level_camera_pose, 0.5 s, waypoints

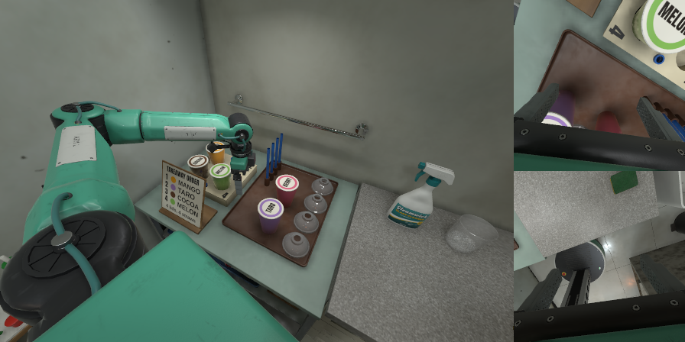R 516 242 50, 0 100 0, 77 0 -64, 110. L -50 518 529, 0 100 0, 16 0 99, 110. Base. Head 40 42. Camera 691, 0 67 74, 100 0 0
R629560263500600500577500436110 L487630382500600500516500599110 B500500500 E500500

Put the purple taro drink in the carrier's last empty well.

R629560262500600500577500436110 L512631358501600500500500600110
